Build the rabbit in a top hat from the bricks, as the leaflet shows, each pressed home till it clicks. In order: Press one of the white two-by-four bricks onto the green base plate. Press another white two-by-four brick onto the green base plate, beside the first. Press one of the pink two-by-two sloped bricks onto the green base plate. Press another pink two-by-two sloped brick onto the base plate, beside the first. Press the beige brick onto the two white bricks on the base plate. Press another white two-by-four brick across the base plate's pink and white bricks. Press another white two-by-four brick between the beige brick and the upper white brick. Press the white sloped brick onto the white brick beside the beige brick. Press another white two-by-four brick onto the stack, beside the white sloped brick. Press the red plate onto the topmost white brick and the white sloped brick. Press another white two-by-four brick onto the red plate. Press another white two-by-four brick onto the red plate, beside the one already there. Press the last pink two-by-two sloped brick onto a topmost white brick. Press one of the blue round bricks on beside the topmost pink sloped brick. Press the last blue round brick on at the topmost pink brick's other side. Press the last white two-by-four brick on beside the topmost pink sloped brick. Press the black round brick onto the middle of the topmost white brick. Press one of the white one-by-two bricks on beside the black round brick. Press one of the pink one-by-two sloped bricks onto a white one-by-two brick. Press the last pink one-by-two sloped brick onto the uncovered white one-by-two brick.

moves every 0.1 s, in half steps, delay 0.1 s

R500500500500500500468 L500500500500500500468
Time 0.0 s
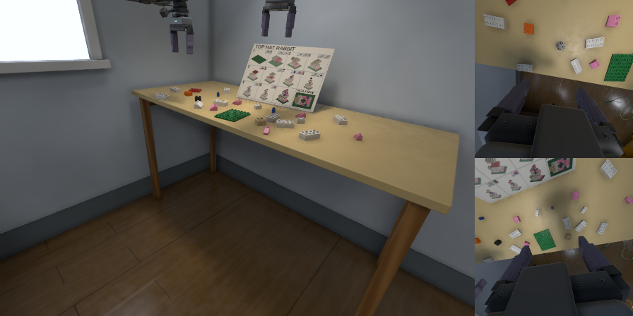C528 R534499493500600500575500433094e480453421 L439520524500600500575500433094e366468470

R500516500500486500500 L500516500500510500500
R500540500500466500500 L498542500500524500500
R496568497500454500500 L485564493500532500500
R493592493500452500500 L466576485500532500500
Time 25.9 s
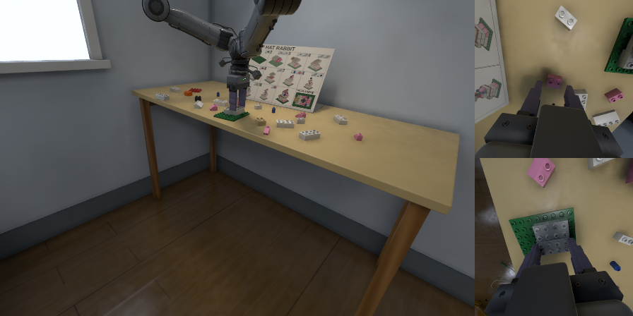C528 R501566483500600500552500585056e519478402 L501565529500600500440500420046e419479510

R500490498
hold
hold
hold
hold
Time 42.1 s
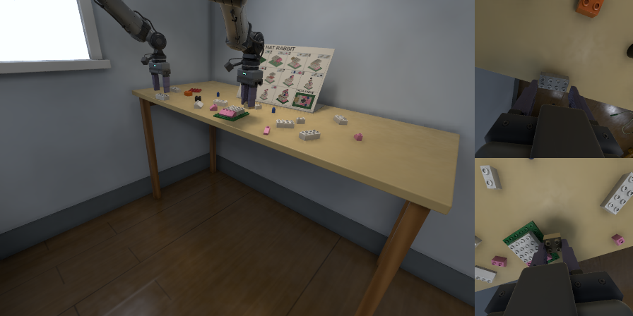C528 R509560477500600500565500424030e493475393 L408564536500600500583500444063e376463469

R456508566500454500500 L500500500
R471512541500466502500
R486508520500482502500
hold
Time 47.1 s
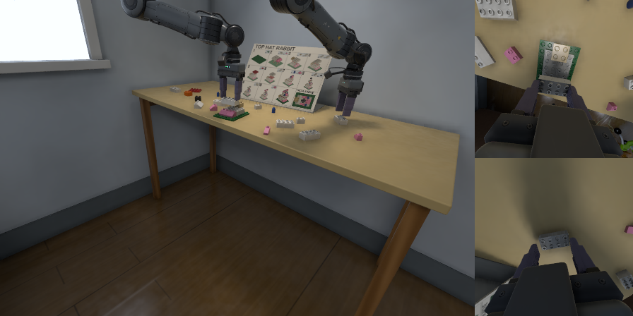C528 R606564478500600500500500400062e533473441 L493556479499600500585500447057e409479494

L500502500
L500508500
L500514500
L500516498
L500516498
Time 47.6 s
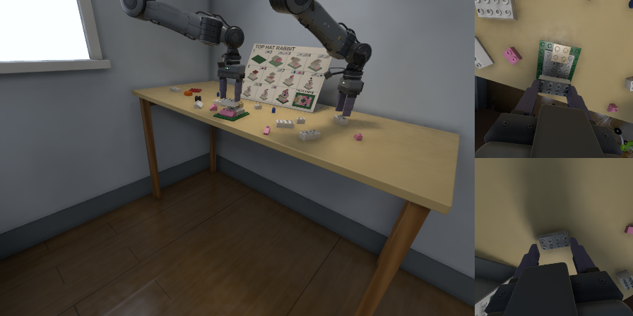C528 R607564478500600500500500400062e533473441 L493557479499600500585500447057e409479493

L500514500
L500512502
L500516502
L500518500e500500498
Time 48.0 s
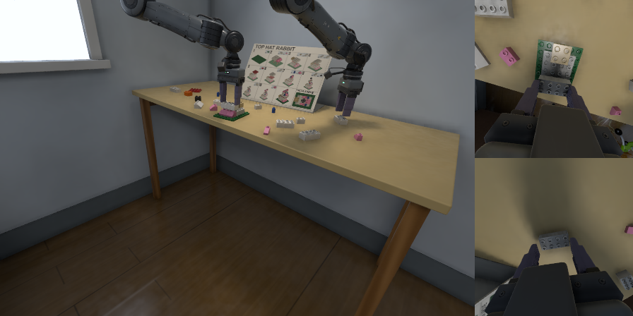C528 R607564478500600500500500400062e533473441 L493561479499600500585500447057e410479491

L498522500
L498530500
L498530500
hold
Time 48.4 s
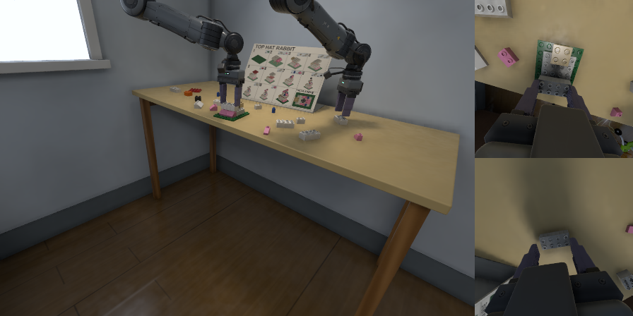C528 R606565478500600500500500400062e533473441 L493562479500600500585500447057e410479491

hold
L498512500
L498496500
L500494500
hold
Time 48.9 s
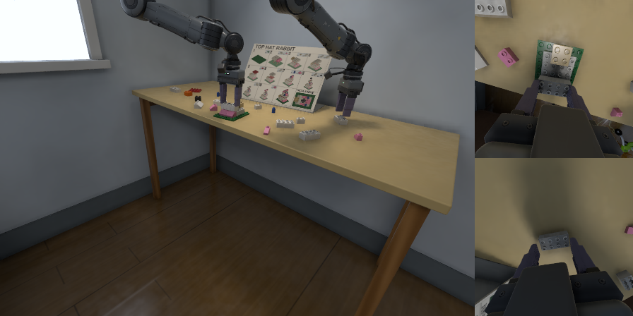C528 R607565478500600500500500400062e533473440 L493561479500600500585500447057e410479492

L502500500
L502502500
L500504500
L498506498
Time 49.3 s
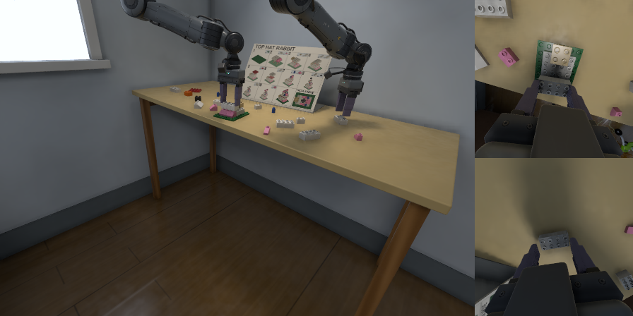C528 R607564478500600500500500400062e533473440 L494561479499600500585500447057e410479492

L498510498
L500514500
L498522500
L498528500
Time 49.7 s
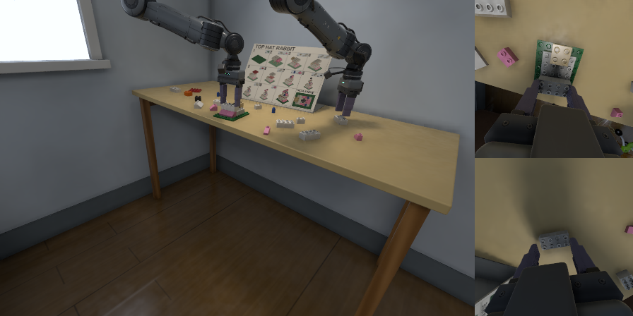C528 R606564478500600500500500400062e533473441 L494562479499600500585501447057e411479491

L500500498
hold
hold
hold
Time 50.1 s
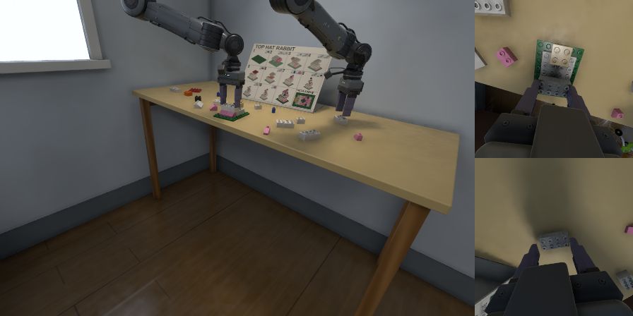C528 R607564478500600500500500400062e533473440 L494563479499600500585500447057e410479491

hold
R500502500
R500512500 L500500502
R500520498 L499500504
R498518498
R500512500500500500460 L500500500500500500510
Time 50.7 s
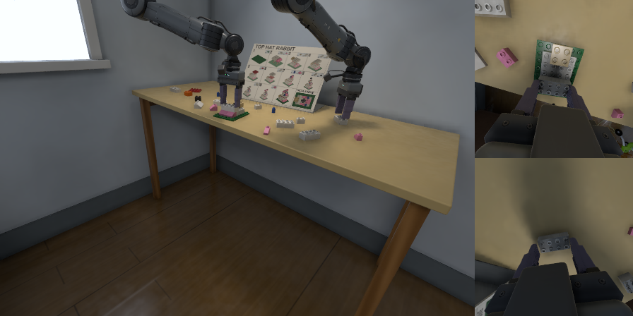C528 R606567477500600500500500400062e534473441 L494563479499600500585500447057e410479491

R500506500500500500460 L500500500500500500506
R500502500500500500460
L500502500
hold
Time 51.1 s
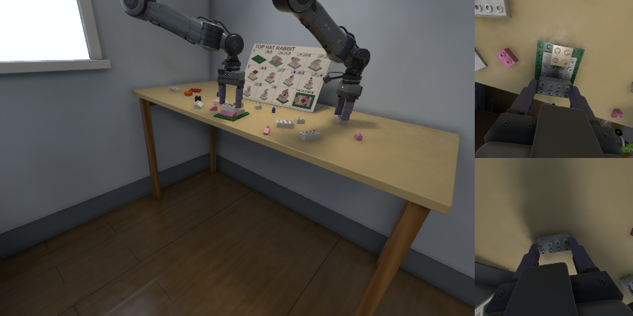C528 R606569477500600500500500400057e535472442 L494563479500600500585500447064e410479491

R500500500500500500490
R500496500500500500490 L500498500
R500478500500500500490 L493482505
R492462500500498500500 L481466514500504500500
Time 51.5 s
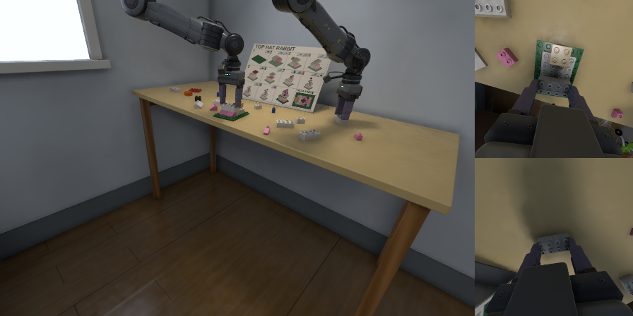C528 R606568477500600500500500400056e535472441 L494562479500600500585500447063e410479491

R463456503500492500500 L449470541500522500500
R431462506500484500500 L418486563500544500500
R398476508500476500500 L397502575500564500500
R380488506500470502500 L398514579500578500500
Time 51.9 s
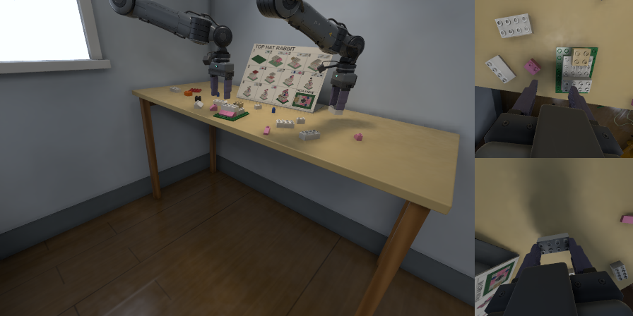C528 R596558478501600500509500400056e524476436 L480557490500600500570500429063e398478497

R374492505500468502500 L403522576500584500500
R376492507500468500500 L410528569500582500500
R374494509500468500500 L435528550500570500500
R376494507500468502500 L461526531500554500500
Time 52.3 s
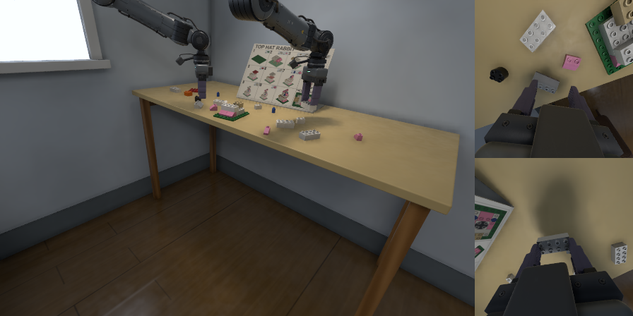C528 R568556480501600500533500406056e506480423 L460562506500600500515500401063e379471498

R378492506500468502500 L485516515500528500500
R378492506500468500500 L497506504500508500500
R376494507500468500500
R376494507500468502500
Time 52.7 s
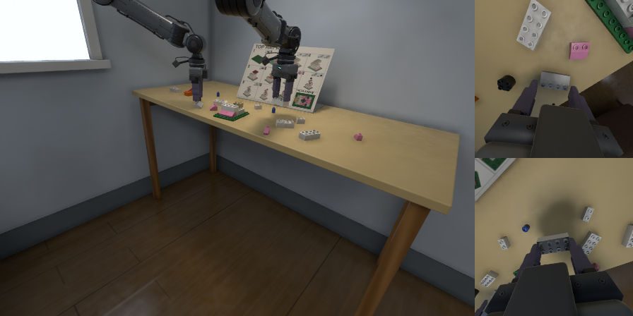C528 R540554482501600500555499417056e498479408 L456565509500600500496500400063e376469502

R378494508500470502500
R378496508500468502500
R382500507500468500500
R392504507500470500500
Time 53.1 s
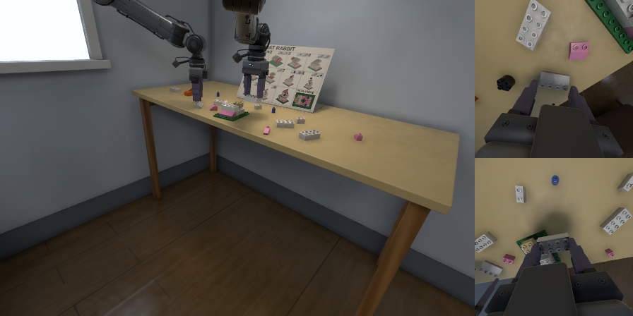C528 R513553484501600500574499433056e501477399 L457565509500600500496500400063e376469502

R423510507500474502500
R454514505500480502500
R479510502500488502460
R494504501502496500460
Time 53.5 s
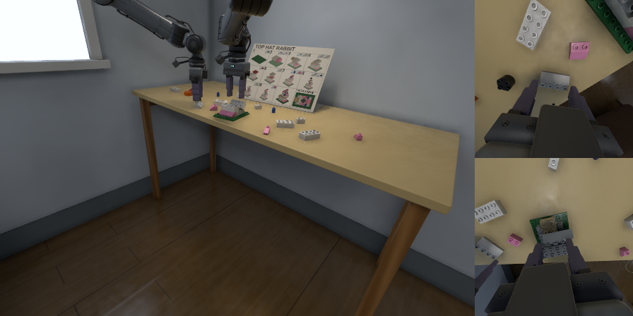C528 R498556485501600499585499447046e505478400 L457565509500600500496500400063e376469502

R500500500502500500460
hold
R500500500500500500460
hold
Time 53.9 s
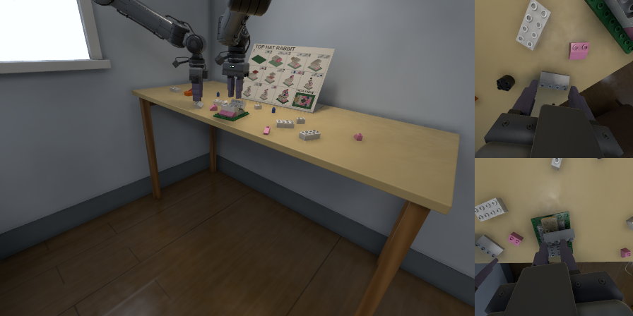C528 R498556485500600500585500448018e504478400 L457565509500600500496500400063e376469502

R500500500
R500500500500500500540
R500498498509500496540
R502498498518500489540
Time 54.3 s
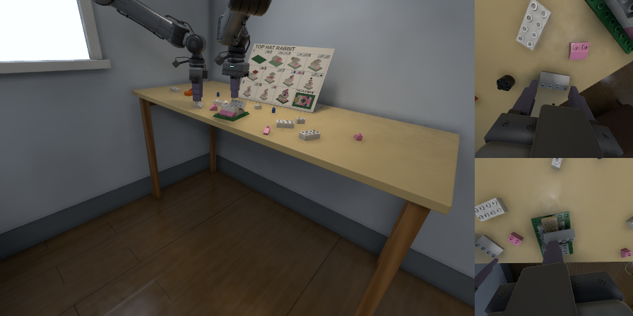C528 R498556486501600501585500448000e504478400 L457565509500600500496500400063e376469502

R503498495530500482540
R504498493542500474540
R504500491549500471540
R504502491551500470537
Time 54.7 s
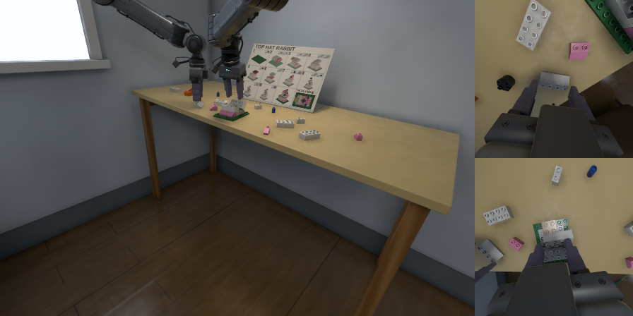C528 R498555484517595527585500448050e512476392 L457565509500600500496500400063e376469502

R502504490551500470500
R502506490549500471500
R502504492542500476500
R501502494535500481500
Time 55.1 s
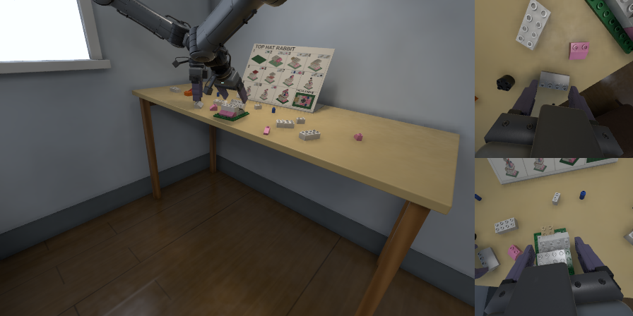C528 R499556482536573559585500448080e512473386 L457565509500600500496500400063e376469502

R500502498521500488500
hold
R500500500
hold
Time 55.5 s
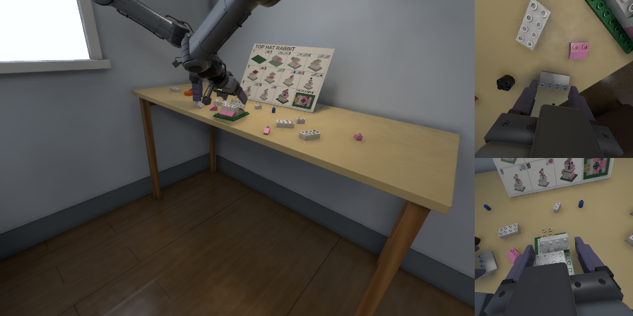C528 R499557481541562567585500448080e509474386 L457565509500600500496500400063e376469502

R500502500
R504508509
R511514518502500498500
R512516519
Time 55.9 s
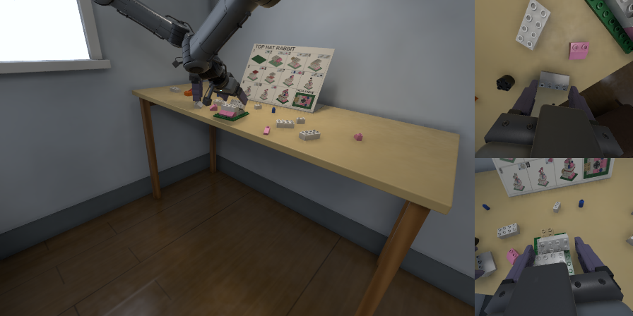C528 R500558482541562567585500447080e509474387 L457565509500600500496500400063e376469502

R509514514
R506510511
R503506507500500500460
R502502502500500502460
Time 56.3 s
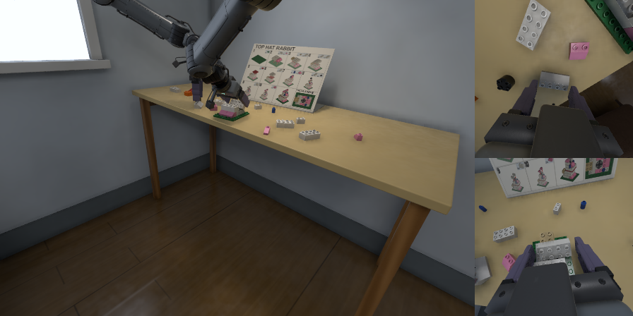C528 R502561486542561568585500447080e509475390 L457565509500600500496500400063e376469502

R500502500498500502460
hold
R500500500500500500460
R500498500500500500490
